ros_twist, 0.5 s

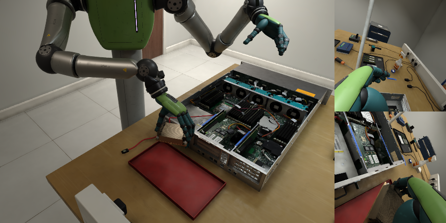R 538 193 122, 29 -10 -95, 33 94 0, 96, tips 15 -10 123, 21 105 123, 4 104 126, -12 103 122, -28 101 104. L 372 509 359, 69 -50 -52, -60 -80 -3, 96, tips 15 12 123, 21 -106 124, 4 -106 125, -13 -107 122, -28 -104 102. Camera 1128 130 634, -81 6 -59, 6 100 1

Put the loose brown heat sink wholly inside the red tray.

right_twist: {linear: {x: 0.074, y: -0.037, z: -0.152}, angular: {x: 0.00, y: 0.00, z: -0.20}}
right_gripper: {position: 0.085}
right_thumb: {thumb_x: 0.000, thumb_y: 0.000, thumb_z: 0.000}
right_index: {index_x: 0.000, index_y: 0.000, index_z: 0.000}
right_middle: {middle_x: 0.000, middle_y: 0.000, middle_z: 0.000}
right_ring: {ring_x: 0.000, ring_y: 0.000, ring_z: 0.000}
right_little: {little_x: 0.000, little_y: 0.000, little_z: 0.000}
left_twist: {linear: {x: 0.000, y: 0.000, z: 0.000}, angular: {x: 0.00, y: 0.00, z: 0.00}}
left_gripper: {position: 0.096}
left_thumb: {thumb_x: 0.000, thumb_y: 0.000, thumb_z: 0.000}
left_index: {index_x: 0.000, index_y: 0.000, index_z: 0.000}
left_middle: {middle_x: 0.000, middle_y: 0.000, middle_z: 0.000}
left_ring: {ring_x: 0.000, ring_y: 0.000, ring_z: 0.000}
left_little: {little_x: 0.000, little_y: 0.000, little_z: 0.000}
